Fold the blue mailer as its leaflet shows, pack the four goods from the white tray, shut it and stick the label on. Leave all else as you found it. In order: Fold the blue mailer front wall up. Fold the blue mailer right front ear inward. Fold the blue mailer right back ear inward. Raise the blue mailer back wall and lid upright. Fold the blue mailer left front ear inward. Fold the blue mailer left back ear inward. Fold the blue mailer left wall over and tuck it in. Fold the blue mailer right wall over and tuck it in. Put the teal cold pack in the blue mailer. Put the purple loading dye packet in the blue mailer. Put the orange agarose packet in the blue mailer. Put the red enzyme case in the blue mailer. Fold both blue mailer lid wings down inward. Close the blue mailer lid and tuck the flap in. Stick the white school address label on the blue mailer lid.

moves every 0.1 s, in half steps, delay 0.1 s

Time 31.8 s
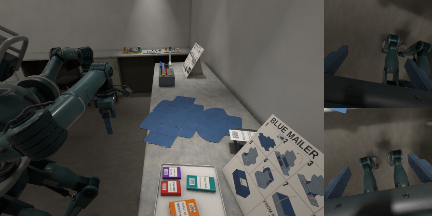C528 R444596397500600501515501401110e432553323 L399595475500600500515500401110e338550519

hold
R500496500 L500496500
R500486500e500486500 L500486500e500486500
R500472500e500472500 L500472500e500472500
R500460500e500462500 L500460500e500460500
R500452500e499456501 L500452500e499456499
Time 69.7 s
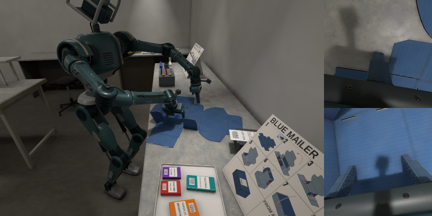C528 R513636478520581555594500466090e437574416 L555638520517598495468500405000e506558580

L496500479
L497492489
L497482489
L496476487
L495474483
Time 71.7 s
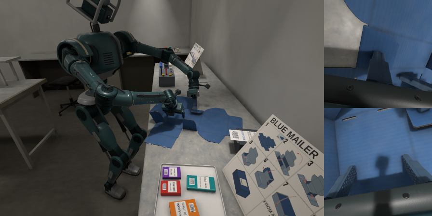C528 R513636477520582554594500466090e437574415 L544635488503589455470458414000e504566574

L515460533514500495500e512458513
L516462540523500492500
L515474539528500492500
L515486536530500491500
L516492537530500491500
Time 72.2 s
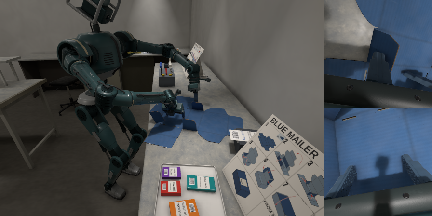C528 R513636477520582554594500466090e437574415 L547627496508595470468474409000e506558575

L520498533527500491500
L529502525521500491500
L548508507511500492500
L562512490500500494500
L556512480499500496500
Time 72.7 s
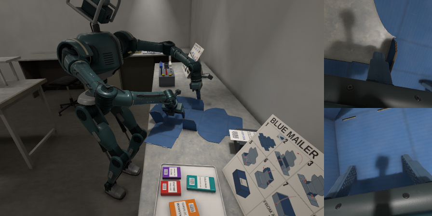C528 R513636477520582554594500466090e437574415 L554626503517598490467496406000e507554570

L539510477503500497500
L530510477506500497500
L525510476506500497500
L506508478504500499500
L486504477501500499500
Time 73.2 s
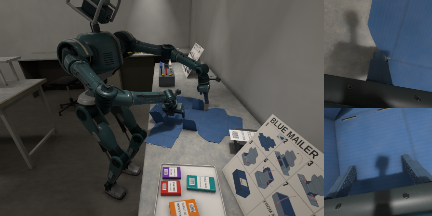C528 R513636477520582554594500466090e437574415 L564628497519598492467499406000e504558555

L475494491
L469486505500500497500e513476546
L470476512499500496500
L466474511497500497500
L463474511497500497500
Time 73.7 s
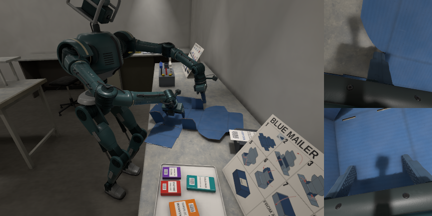C528 R513636477519582555594500467090e437574415 L559625496523597492467500406000e506554560

L459476512499500496500
L454482513499500496500
L453490515497500497500
L452498516499502499500
L449504516499502499500e499490534
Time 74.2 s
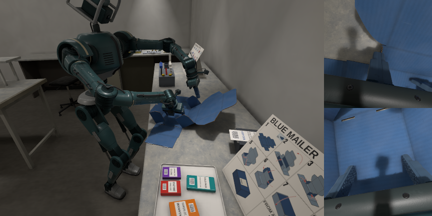C528 R513636478519581555594500467090e437574416 L549617499530595490468500405000e508548573

L449514516499500499500e499492525
Re501500501 L449520516500500500500
L450530517
L457536516
L474532511
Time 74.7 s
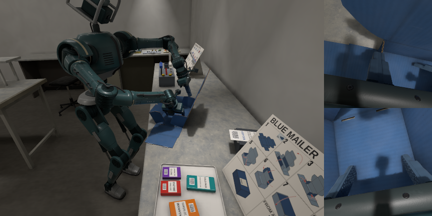C528 R513636478519581555594500467090e437573415 L536616503534593488468499405000e507545581

L493526504
hold
hold
hold
R499498501
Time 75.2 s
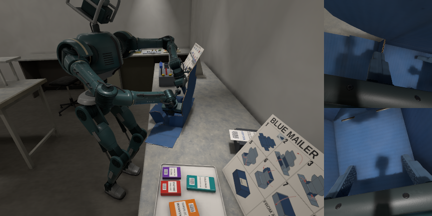C528 R513636478519581555594500467090e437573416 L532618504533594488468499405000e507546582

R499476501499500501460
R503450503500500500460
R499440499499500499460
R483456488496500501460
R467478474493500504460
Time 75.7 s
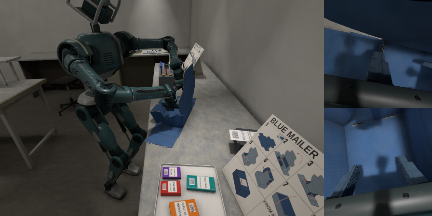C528 R512626478519582554594499467067e436568412 L533619504532594488467499405000e507547582

R454492466490500504460
R451500464490500504467e468478467
R456514462493498504500
R464528462
R482536476500500500500
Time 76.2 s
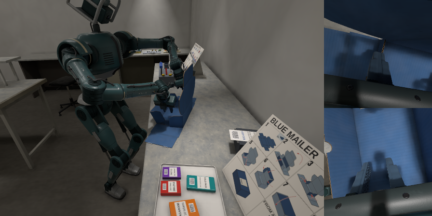C528 R501625469516587547595500467027e429564405 L533619504532594488467499405000e507546582

R499536490
R513532496
R520528495
R521528493
R523530495
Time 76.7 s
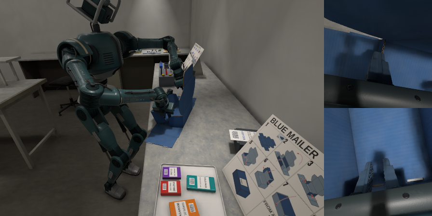C528 R501632465517587547594500467021e427567405 L533619504532594488467499405000e507546582

R523536492
R520538495 L500510506
R510532499 L495490524504500507500
L492472549507498516500
L501476571508498520500
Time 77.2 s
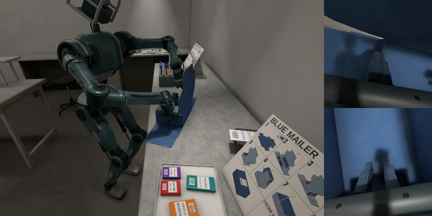C528 R507636463516587547595500468021e431570408 L532617508529595490467500405000e506545586

L508500589508500523500
L513518595508500523500
L515526594508500520500
L514532592507500516500e479508553
L515536591505500514500e479506548
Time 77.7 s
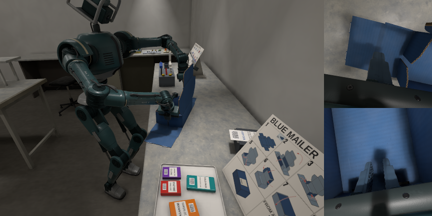C528 R507636463517587546595499467021e431570408 L534618529512599496468500405000e503546600

L515538591504500513500e478508546
L514544587504500513500e479512539
L509560558504500510500e491522514
L505574526e502528493
L503560509
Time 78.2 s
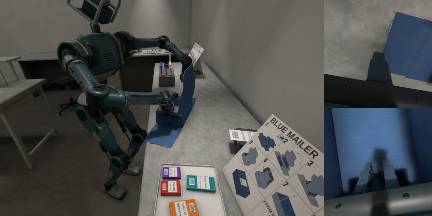C528 R507636463517587546595499467021e431569408 L537632552500600500468499405000e498551609

L501534501
L502518496
L502514496
L500514497
hold
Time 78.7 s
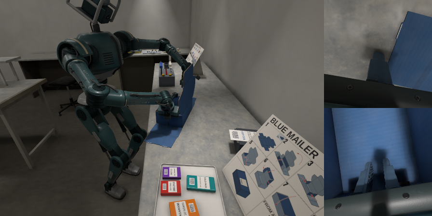C528 R507636463517587546595499468021e431569409 L537638553500600500468500405000e498552608

hold
L506512492500502500500
L510508485500504500500
R496520504 L513506479499504499500
L515502478499504499500
L509502475
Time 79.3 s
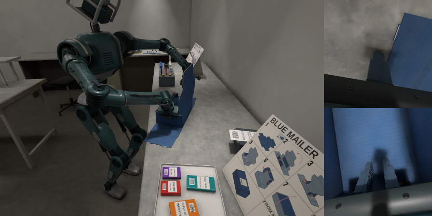C528 R507636463517587546595499468021e431570409 L538638551499600501466501406000e499553606

L500500480
L497494486
L497486489
L496478487
L495478486
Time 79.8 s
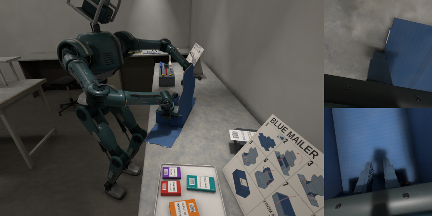C528 R507636463517587546595499468021e431570408 L539637548500600501465501406000e500553604

L496478484
L495480483
L495480483
L495480480496502501500
L493472476486500505500
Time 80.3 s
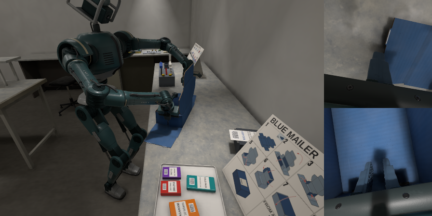C528 R507636463517587546594499467021e431569408 L538631547500600501465502406000e500551605

L489464469473500509500e491490520
L488468464467502512500
L488480464467502512500
L487492463469500513500
L487502463470500512500
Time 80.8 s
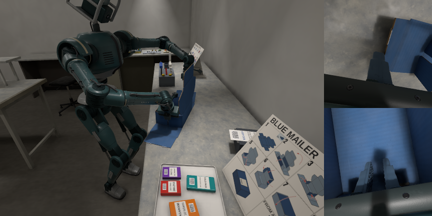C528 R507636463517587546594499467021e431569408 L536623541493598481465480408000e498549609

L489508469467500512500
L492514477466500513500
L495526483464500515500
L495536486463500513500
L495540483464500512500
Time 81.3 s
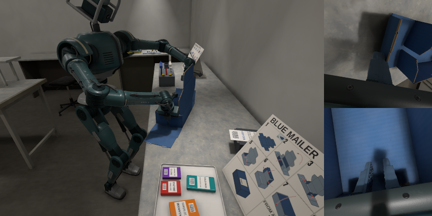C528 R507636463517587546594499467021e431569408 L533626534482586453470450419000e495556612

L495544480467500512500
L496530482474500511500
L496506487481500507500e500512497
L495492486486500505500e500504500
L495486483487500504540
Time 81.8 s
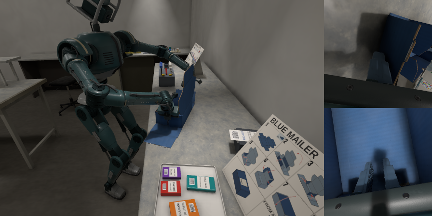C528 R507636463517587546594499467021e431569408 L533633531475569432476427436000e493565612

L495488486487500504540
L496494490489502505540
L496494490489502505540
L495492486490500504540
L493488484493500504537
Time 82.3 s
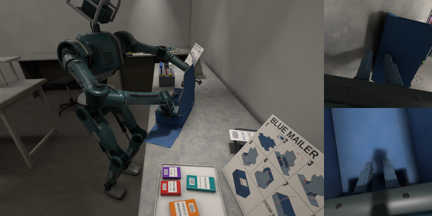C528 R507636463517587546594499467021e431569408 L532630529472560425479420444027e492567612

L495486483496502504500
L493488481
L492490480
L491490476
L489490471
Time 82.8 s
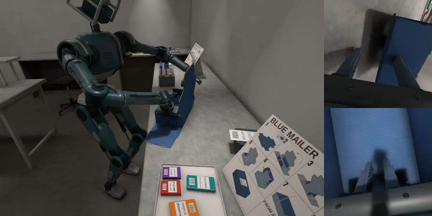C528 R507635463517587546594499467021e431569408 L530627526471556422480417448063e493568612

L493492476
L497498489
L499500496500500500500
L500502497
L499500493
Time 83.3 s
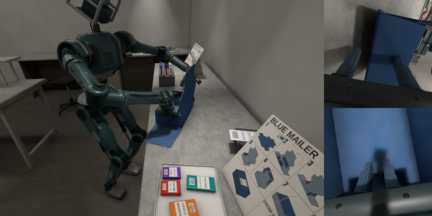C528 R507635463517587546594499467021e431569408 L529625523471556422480417448064e493568611

L493488476504502499500
L487474457510502496500
L486466447510496493500
L488464447509492489500e513468496
L490474452516490485500e516458493
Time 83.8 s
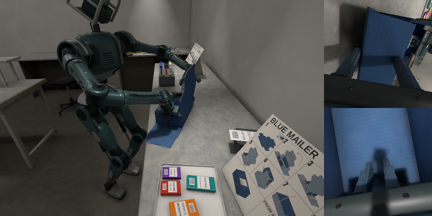C528 R507635463517587546594499467021e431569408 L527621516474560425478420444065e494565610

L495486460523490481500
L496494467526492481500
L496498470529494481500
L498502472529494481500
L499504473529494481500
